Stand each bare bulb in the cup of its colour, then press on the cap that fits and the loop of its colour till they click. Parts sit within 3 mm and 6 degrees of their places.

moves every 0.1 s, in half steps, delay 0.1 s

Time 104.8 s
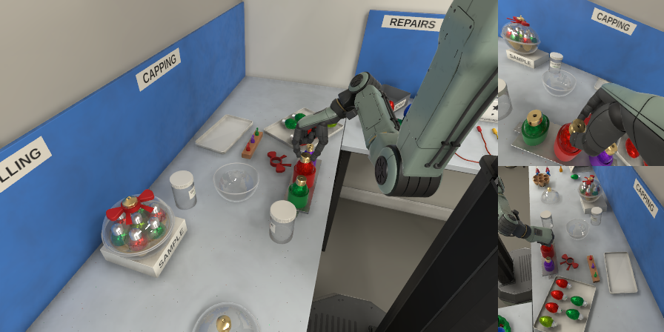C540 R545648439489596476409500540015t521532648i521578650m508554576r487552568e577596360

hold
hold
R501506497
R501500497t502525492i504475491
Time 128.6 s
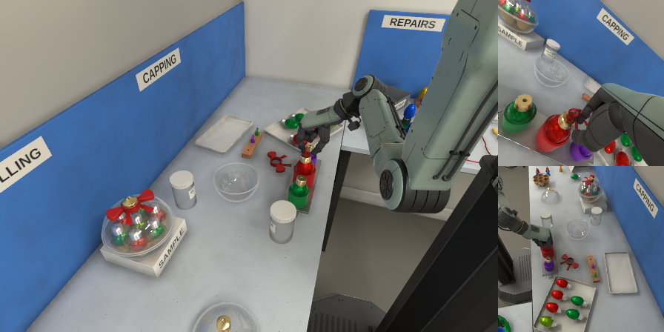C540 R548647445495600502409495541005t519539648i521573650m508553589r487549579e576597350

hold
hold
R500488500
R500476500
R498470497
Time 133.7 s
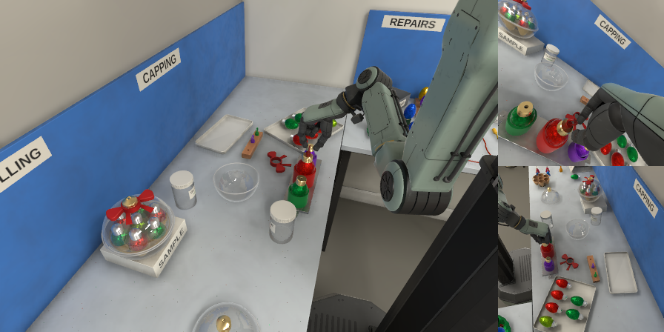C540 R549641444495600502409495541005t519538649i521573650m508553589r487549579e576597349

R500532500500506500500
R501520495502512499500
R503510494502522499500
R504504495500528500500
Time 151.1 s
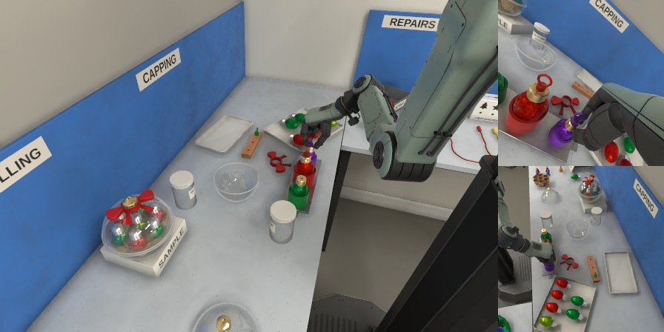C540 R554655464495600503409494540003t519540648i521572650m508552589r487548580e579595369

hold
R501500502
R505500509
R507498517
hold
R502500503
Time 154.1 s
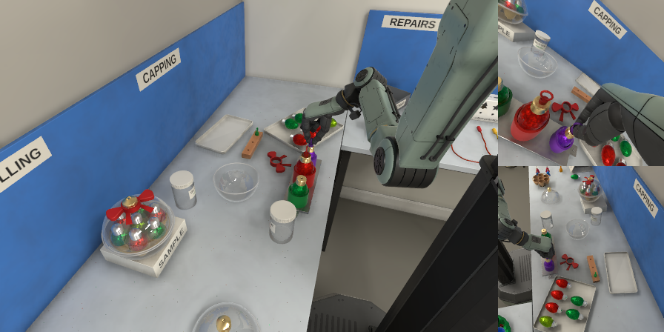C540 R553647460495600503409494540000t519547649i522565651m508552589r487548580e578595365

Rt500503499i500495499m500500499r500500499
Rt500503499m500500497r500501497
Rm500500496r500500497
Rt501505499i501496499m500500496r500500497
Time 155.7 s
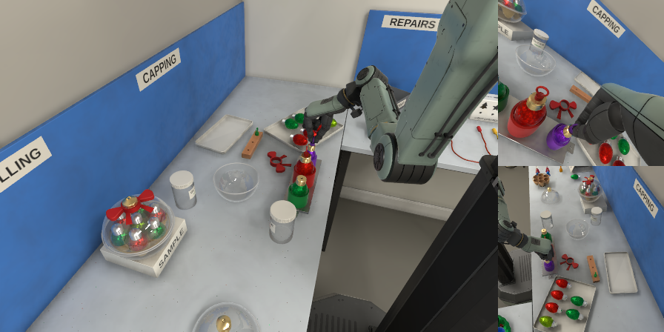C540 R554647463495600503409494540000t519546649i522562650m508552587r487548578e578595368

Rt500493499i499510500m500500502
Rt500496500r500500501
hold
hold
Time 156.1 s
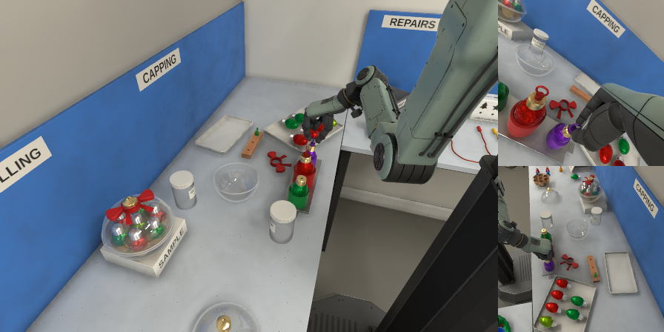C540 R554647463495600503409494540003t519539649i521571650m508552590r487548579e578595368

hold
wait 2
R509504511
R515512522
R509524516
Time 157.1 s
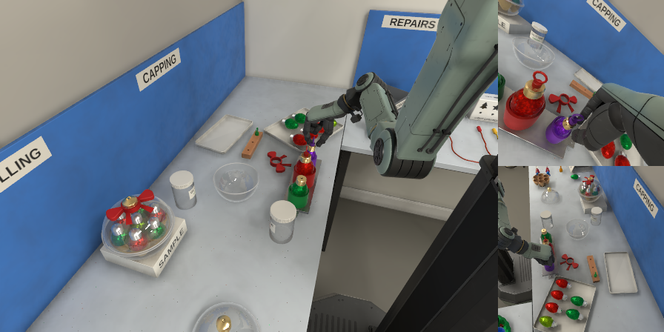C540 R556654466495600503410494542004t519539649i521572650m508552590r487548579e579594371

R503500494502534499500
R504500495500536500500
R503500498500534500500
R501500497502528499500
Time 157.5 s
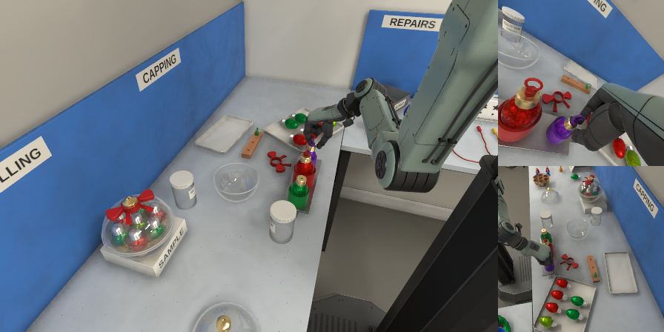C540 R557654465496600504422494563004t519539649i521572650m508552590r487548579e578596362

R500500496502520499500
R495500496
R490500494500502500500
R493500495
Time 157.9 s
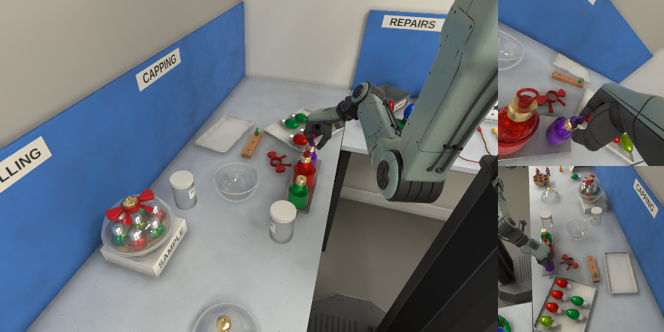C540 R557654464497600505433494574004t519539649i521572650m508552590r487548579e577597356

hold
R500500500
hold
hold
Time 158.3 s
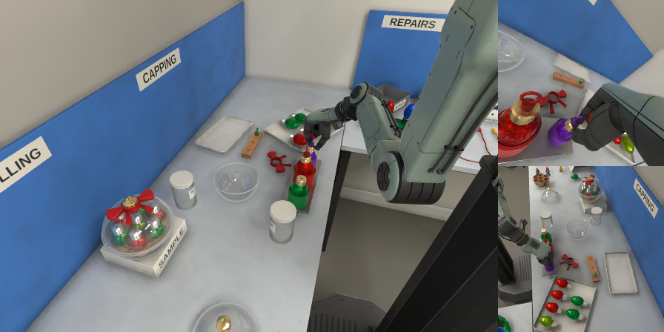C540 R556654463497600505433494574004t519539649i521572650m508552590r487548579e577597356

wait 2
R498500501
hold
R496500500
hold
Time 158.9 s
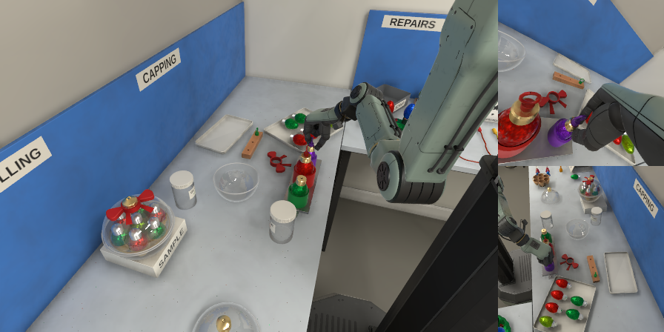C540 R556654464497600505433494574004t519539649i521572650m508552590r487548579e577597356

hold
hold
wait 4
R503500501
R508500507
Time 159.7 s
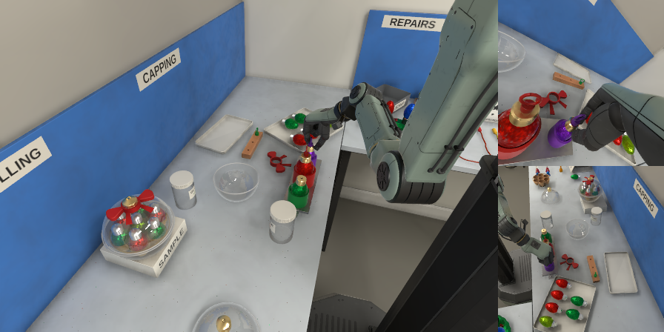C540 R555654464497600505433494574004t519539649i521572650m508552590r487548579e577597356

R513500511
hold
R503500501
hold
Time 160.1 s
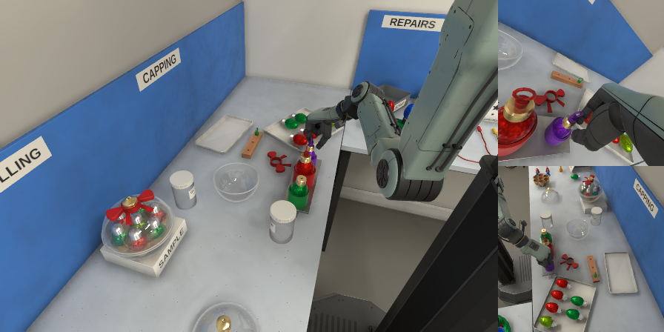C540 R557654465497600505433494574004t519539649i521572650m508552590r487548579e577597357

hold
hold
hold
hold
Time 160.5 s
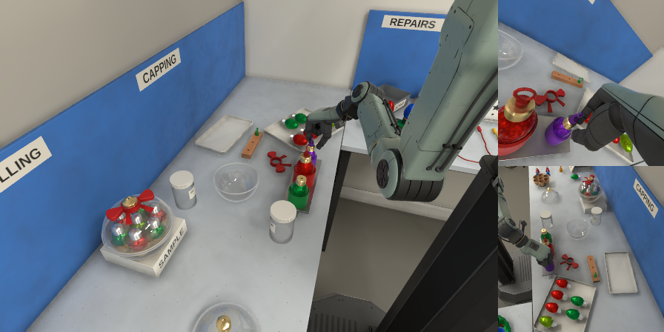C540 R557654465497600505433494574004t519539649i521572650m508552590r487548579e577597357

hold
hold
R500500500500496500500
R498500501500492500500
R496500500500490500500
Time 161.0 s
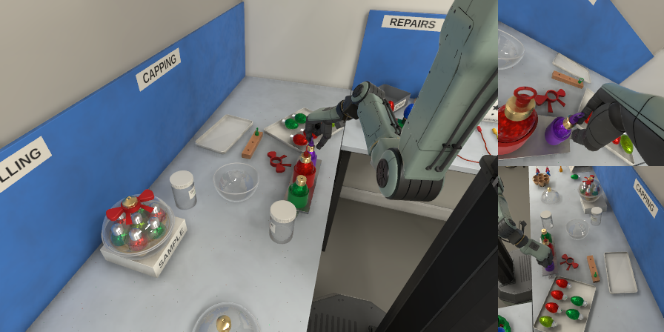C540 R557654465497600505432494573004t519539649i521572650m508552590r487548579e577597358

R496500498500490500500
R495498496
R493498492
hold
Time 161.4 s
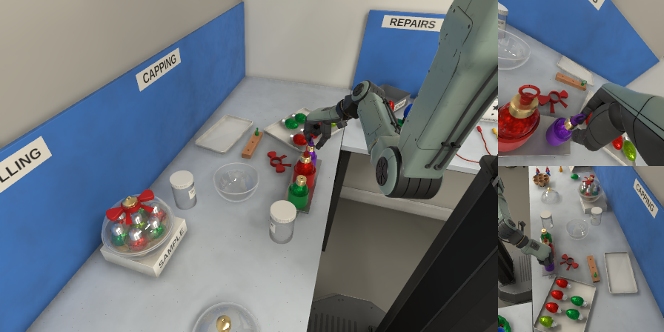C540 R556654464496600505428494569004t519539649i521572650m508552590r487548579e577596359

hold
hold
hold
hold
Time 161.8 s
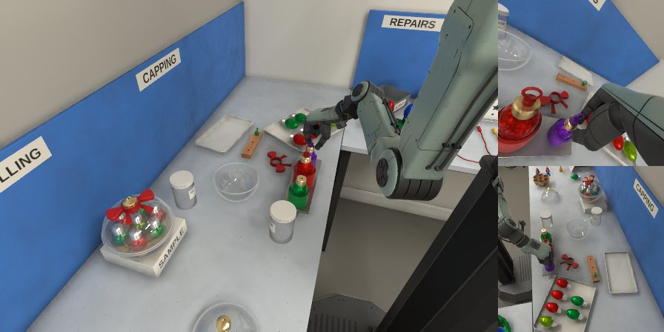C540 R556654464496600505428494569004t519539649i521572650m508552590r487548579e577597358

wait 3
R502500503
R508500509
R510500513
R508500509
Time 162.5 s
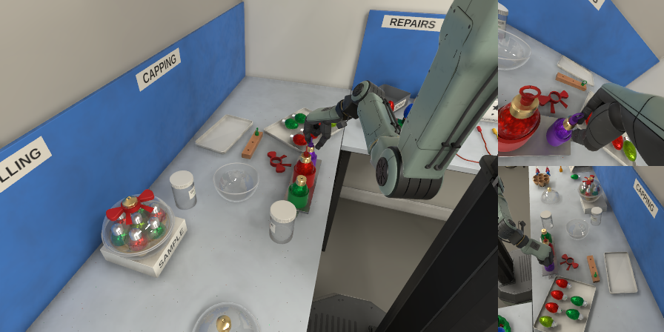C540 R556655465496600505428494569004t519539649i521572650m508552590r487548579e577596359

hold
hold
hold
hold
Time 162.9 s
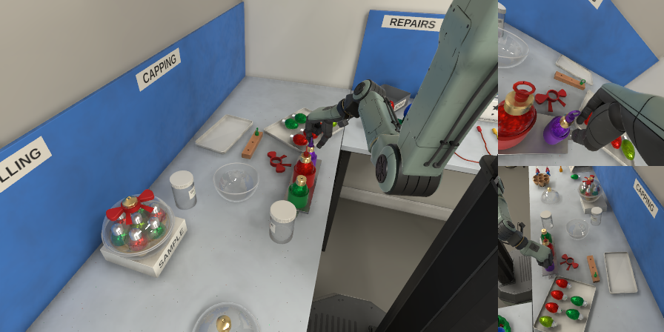C540 R557655466496600505428494569004t519539649i521572650m508552590r487548579e577596360

hold
R500482500t500499500i499502500
R495462503t500496500i499505500
R478452517501496497500
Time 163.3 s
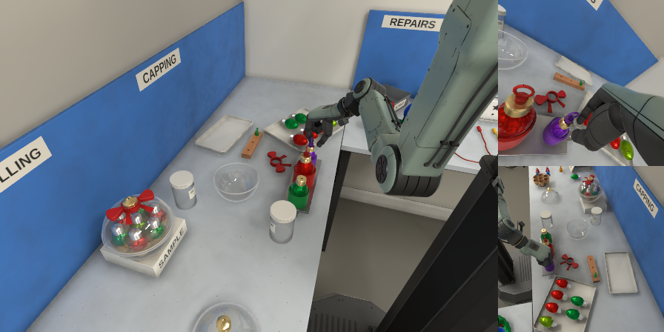C540 R557652466496600505428494569005t519539649i521573650m508552590r487548579e577596360

R454454533504492495500
R435470551508490493500
R422486561507490492500
R417496564507490492500
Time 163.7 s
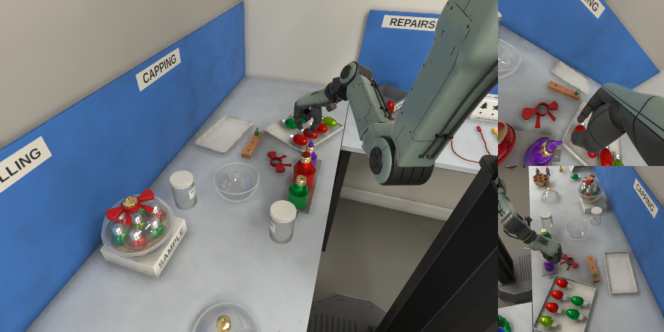C540 R546644475500600509424495564010t519535649i521577650m508552590r487548579e576595367

R416502562508488493500
R416508562508488493500
R418510561509488492500
R418516561509488492500
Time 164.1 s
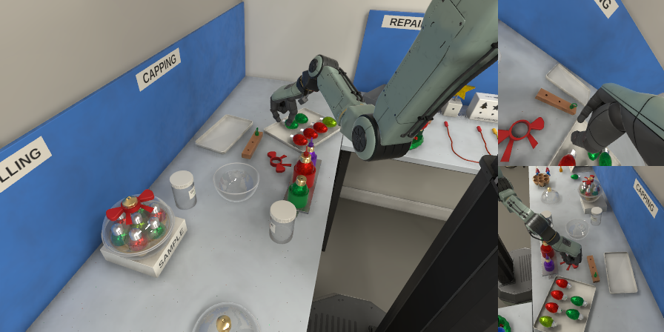C540 R528645489506599513418497557010t519535649i521577650m508552590r487548579e570591382

R420522562509490492500
R428526555508490493500
R437530548509490495500
R456530532507494496500
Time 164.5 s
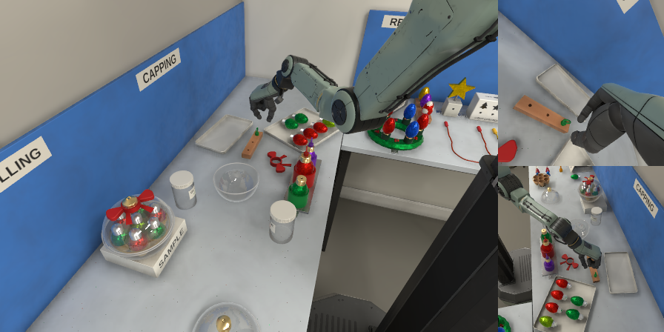C540 R511650502511597519413500550010t519535649i521577650m508552590r487548579e561583397

R475528517505496497500
R491520508
hold
hold
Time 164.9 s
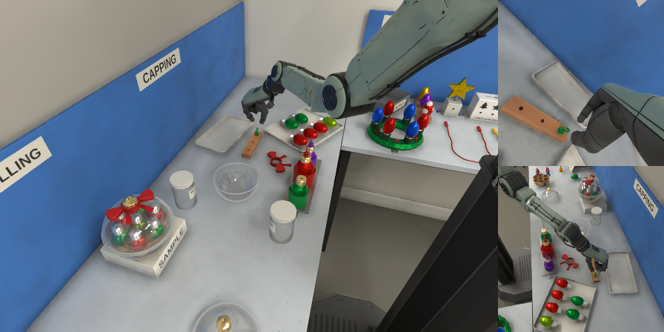C540 R506655506513597522412500548010t519535649i521577650m508552590r487548579e556577404

hold
hold
R500514500
R500528500
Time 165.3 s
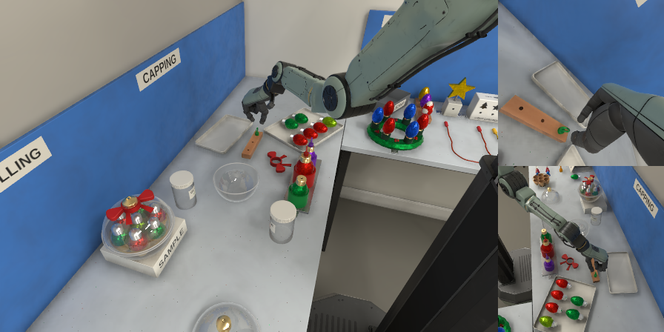C540 R506655506512597523412500548010t519535649i521577650m508552590r487548579e556578404

R500538500
R500540500
R499534498
R501526497
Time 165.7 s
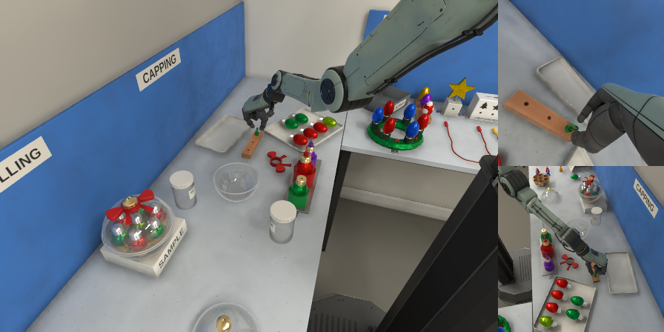C540 R506664506512597522412500548010t519535649i521577650m508552590r487548579e555575407

R499514498
hold
hold
hold
hold
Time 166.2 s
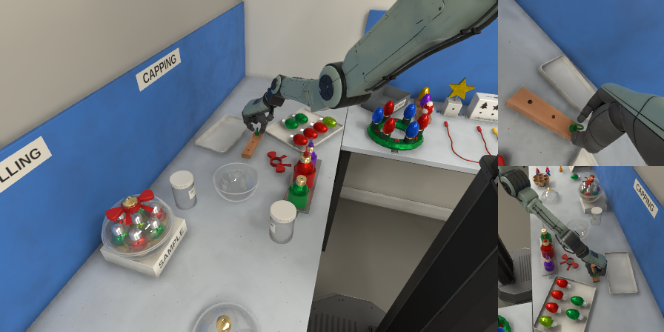C540 R506666505512597523412500548010t519535649i521577650m508552590r487548579e554574409

Rt500504500i500496500
Rt501506500i501494500
hold
Rt500505500i501494500
Rt500504500i501495500
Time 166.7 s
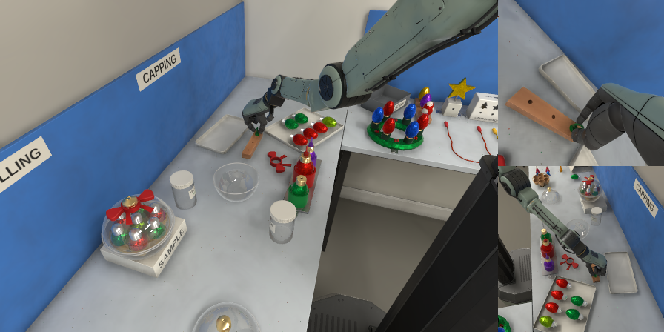C540 R506666505512597523412500548002t520541649i521571650m508552590r487548579e554574409

Rt500504500i501494500
Rt500504500i501494500
Rt499504500i500495500
R500490500t500505500
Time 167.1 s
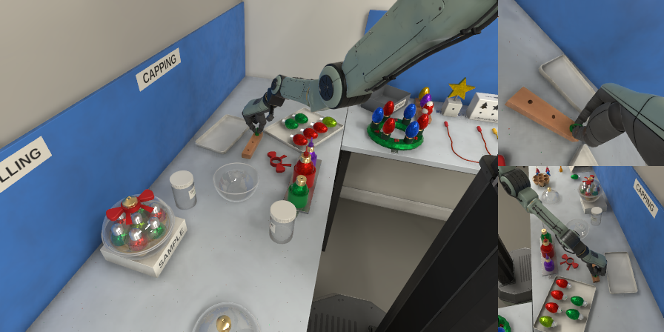C540 R506666505512597523412500548000t520545649i522565651m508552590r487548579e554574409

R500472500500498500500t500503500
R501454495500494500500t501504498i501494498m500500499r500500499
R505440485500490500500t501507497i502491497m500499496r500500496
R510434478500486500500
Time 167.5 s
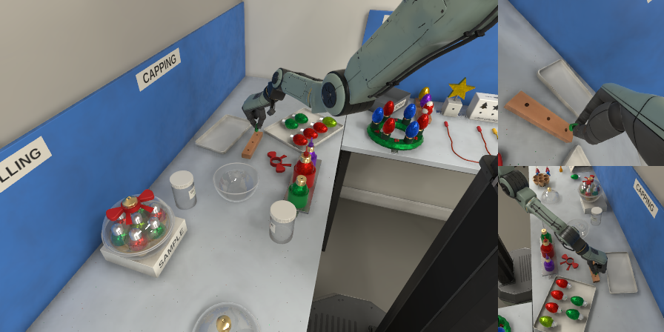C540 R506659505512597523411500545000t520547649i522561650m508552589r487548579e556577406

R513436467500484500500t501509498i501494498m500500496r500500496
R516442456499484498500m500500496r500500497
R520446447497484499500i500496499m500500496r500500497
R524448433498482501500m500500496r500500497
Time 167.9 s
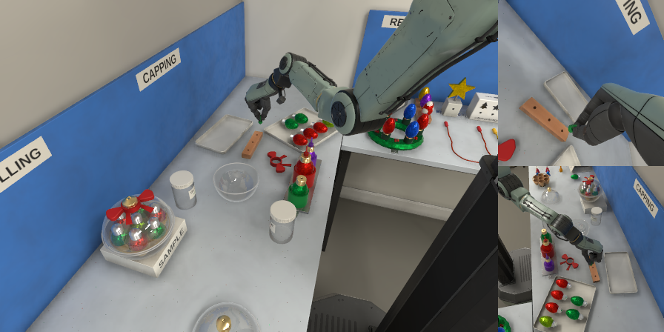C540 R509645496509596525406500534000t519546649i523559649m508552584r487548574e560583396

R529452421498480501500
R533460412497478499500i501492498m500500497r500501497
R534466407499478498500m500501497
R535474404499478498500r500501498
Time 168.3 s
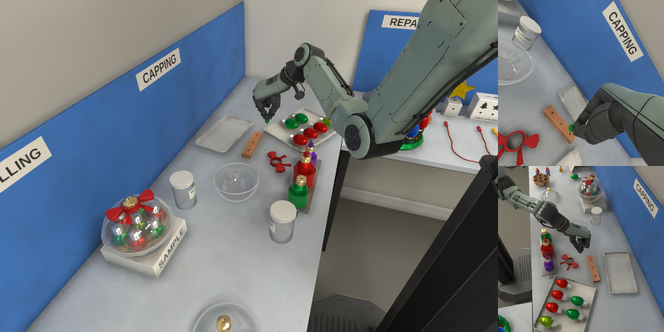C540 R515635479505596526402499519000t520548649i523561650m508552580r487549571e566590383

R534478402497478499500i501493498r500502499
R534484402497478499500
R535490401497478499500i501494498
R537492400497478499500i501493498
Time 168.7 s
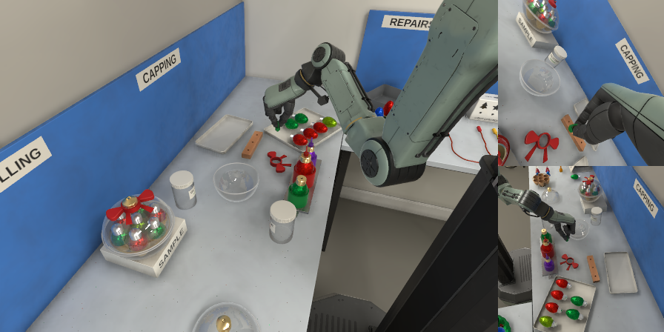C540 R523630457500596527400500502000t519548649i523561650m508553578r487551569e572595367

R534496399497478499500
R534502399497478499500
R534506402497478499500
R532512408497478499500
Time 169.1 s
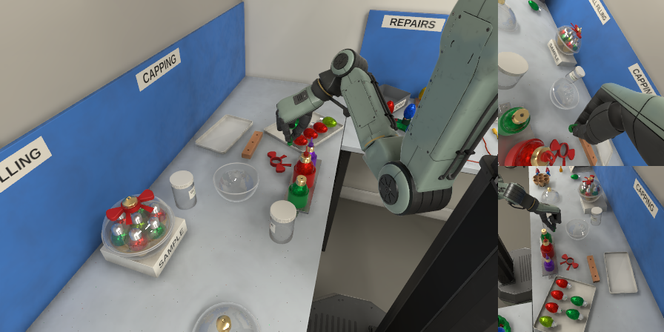C540 R531629435496596527401500486000t519547649i523560650m508553578r487551569e576597350

R529516419497480499500
R520520442497486499500
R512520465497492499500
R505512485
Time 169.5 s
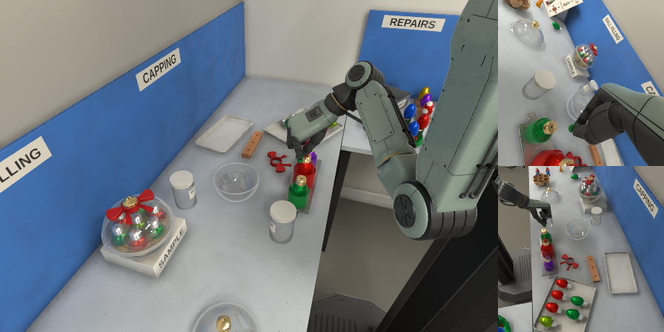C540 R536632419493596525404500473000t519547649i523560650m508553578r487551569e578596336

hold
hold
R501500502500498500500
hold
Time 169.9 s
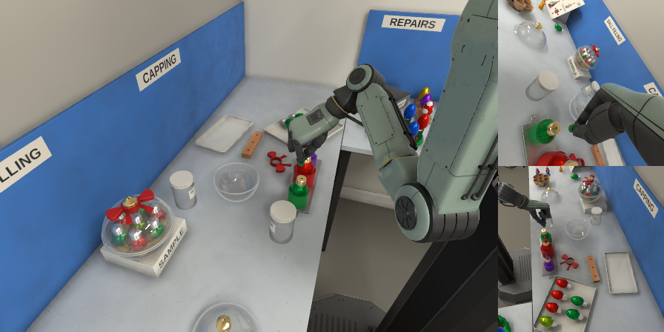C540 R536633418493597525404500472000t519547649i523560650m508553578r487551569e578596334

R500500500
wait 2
R502514492
R505526485504500502500
R506530483
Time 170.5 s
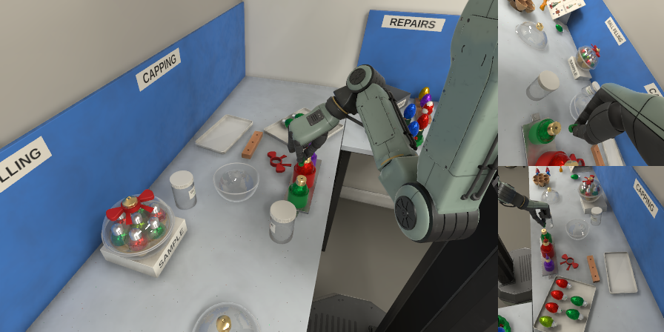C540 R537635417493597525404500472000t519547649i523560650m508553578r487551569e578596333

R506530483504500502500
R504524491
R502518496
R500516500
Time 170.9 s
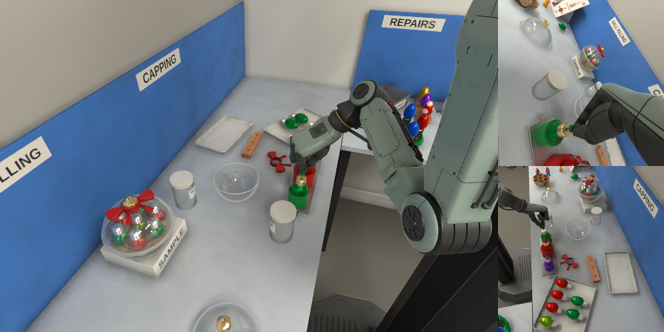C540 R538641414491596527404498472000t519547649i523560650m508553578r487551569e578595327

R500514500
hold
R500502500
R500500500
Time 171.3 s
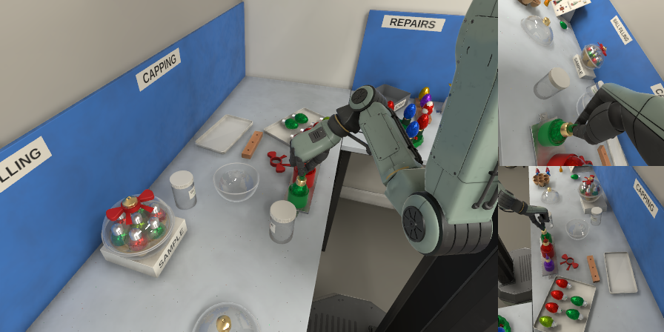C540 R538643414491596527404499472000t519547649i523560650m508553578r487551569e578595327

hold
hold
R498504501
R495508503
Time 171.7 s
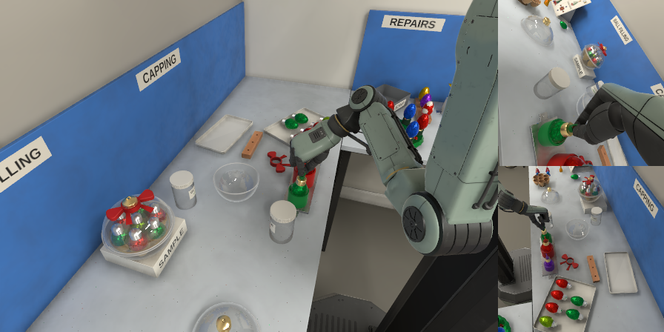C540 R538644414491596527404499472000t519547649i523560650m508553578r487551569e578595327

R497514502
R498520501
R500524500
R500528500
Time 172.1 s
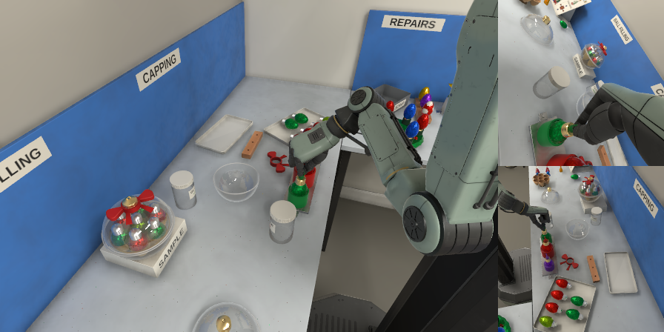C540 R537644415490596528404498472000t519547649i523558649m508553578r487551569e578595327

R500528500
hold
hold
R499510498
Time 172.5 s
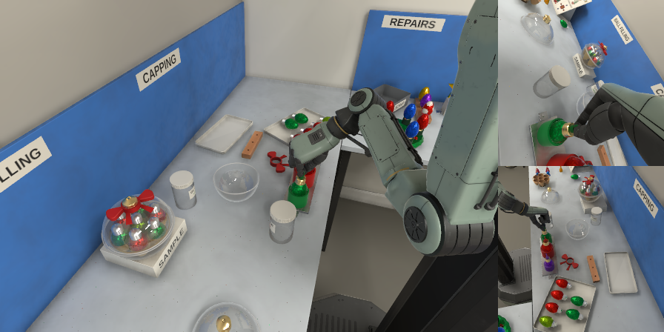C540 R537645415490595528404498472000t518547649i523559649m508553578r487551569e578595327

R498498501t502507498i500496499m500500501r500499501
R497498511i501497499m500500502r500499502
R498498517t501506498
R500500512t501505499i501496499m500500502r500500502
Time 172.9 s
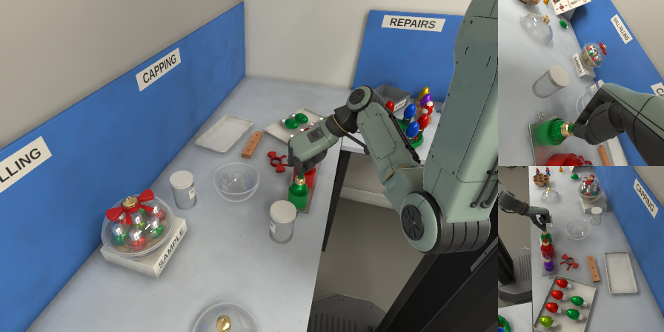C540 R537644416491596527404499472000t518548649i523560650m508553579r487550570e578595328

Rt500503499i500497499r500500501
Rt500501500i500499500m500500499r500500499
R499502503t499500500i500501500m500500499r500500499
Rt500499500i500501500
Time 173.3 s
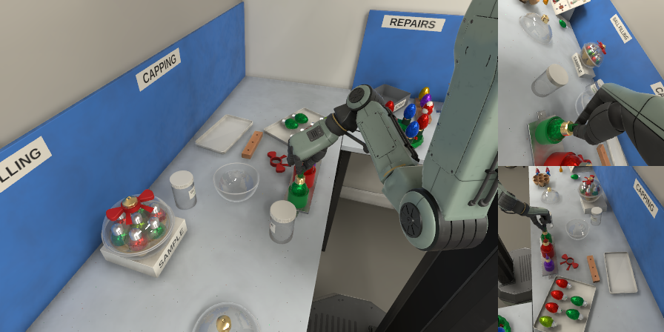C540 R537644417491596527404499472000t519547649i523560650m508553580r487550571e578595330

Ri500501500
Rt500499500i500502500
Rt500497500i499504500
Rt500494500i498510500m500500503r500499503
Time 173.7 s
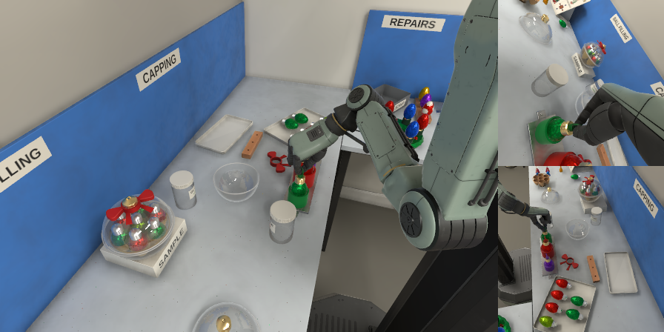C540 R537644417491596527404499472000t519546649i523561650m508553580r487550571e578595330

Rt501493500i498514500m500499506r500499505
Rt501496500i498514500m500500503r500499506
Ri499507500m500500503r500499505
Ri499500501m500500503r500499504
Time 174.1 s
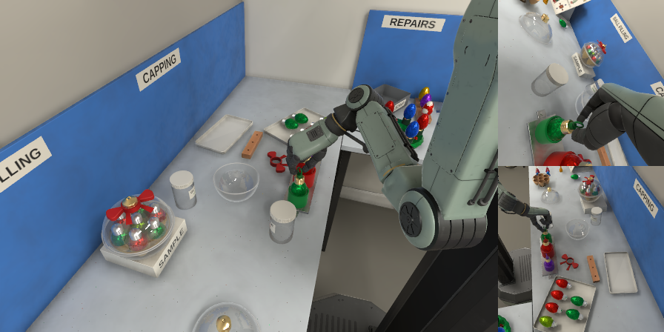C540 R537644417491596527404499472005t519540649i521575649m508553584r487549576e578595330

Ri500497501m500500503
Rm500500503
Rm500500503r500500501
hold
hold
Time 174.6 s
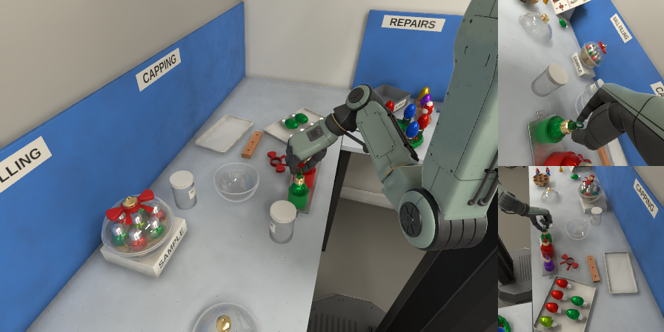C540 R537644417491596527404499472004t519540649i521573650m508552589r487548579e578595330

R495502512
R492504523
R493514520
R495526512
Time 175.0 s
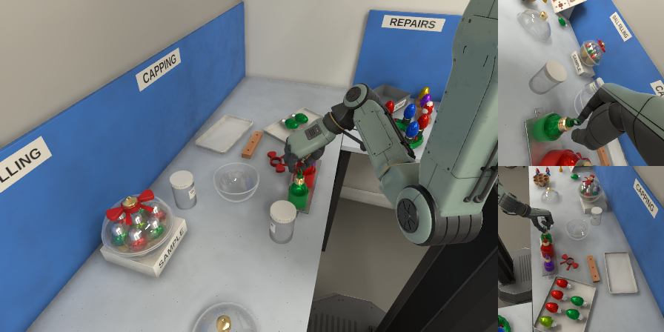C540 R536645420491596527404499472004t519540649i521573650m508552589r487548580e578596332

R498528501
R501522495
R503512489
R503504489
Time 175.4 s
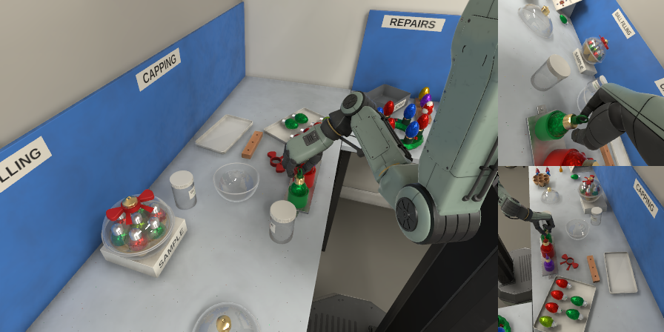C540 R536651420491596527404499472004t519540649i521573650m508552589r487548580e578596333

R503500494
hold
hold
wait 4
R501500497
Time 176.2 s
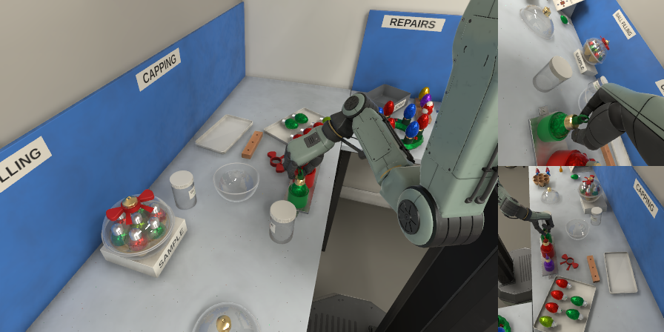C540 R536651419491596527404499472004t519540649i521573650m508552589r487548580e578596332

hold
R501500497
hold
hold
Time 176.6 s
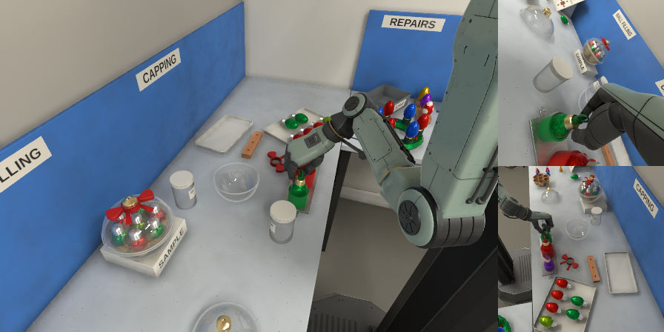C540 R536651418491596527404499472004t519540649i521573650m508552589r487548580e578596331

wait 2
R501500502
R500500504
R497500511
R493500516
